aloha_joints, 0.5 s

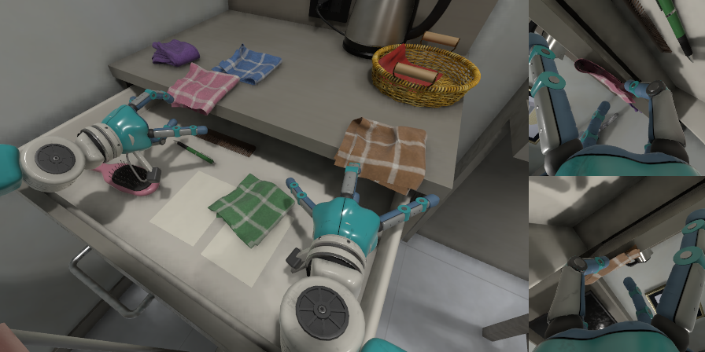R joints 17 -2 -72 73 -70 -65 83, 413 50 122, 98 12 -17, 13 27 95, 33, tips 0 -23 123, 96 0 109, 0 23 123, -96 0 108. L joints -18 40 -20 96 79 22 -42, 407 422 121, 99 0 -17, -17 0 -99, 34, tips 0 24 123, 96 0 109, 0 -24 123, -93 0 111. Torso joints 451. Base. Head 31 49. Camera 143 41 412, 56 34 -75, 52 -85 0
[-0.307, 0.700, -0.349, 1.678, 1.380, 0.379, -0.734, 0.27, 0.000, 0.024, 0.123, 0.096, 0.000, 0.109, 0.000, -0.024, 0.123, -0.093, 0.000, 0.111, 0.305, -0.031, -1.252, 1.266, -1.216, -1.137, 1.456, 0.26, 0.000, -0.023, 0.123, 0.096, 0.000, 0.109, 0.000, 0.023, 0.123, -0.096, 0.000, 0.108, 0.451, 0.000, 0.000, 0.000, 0.548, 0.849]

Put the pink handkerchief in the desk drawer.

[-0.269, 0.702, -0.358, 1.637, 1.371, 0.375, -0.709, 0.27, 0.000, 0.024, 0.123, 0.097, 0.000, 0.109, 0.000, -0.024, 0.123, -0.096, 0.000, 0.108, 0.331, -0.049, -1.235, 1.214, -1.216, -1.114, 1.489, 0.26, 0.000, -0.023, 0.123, 0.096, 0.000, 0.108, 0.000, 0.023, 0.123, -0.096, 0.000, 0.109, 0.451, 0.000, 0.000, 0.000, 0.546, 0.846]
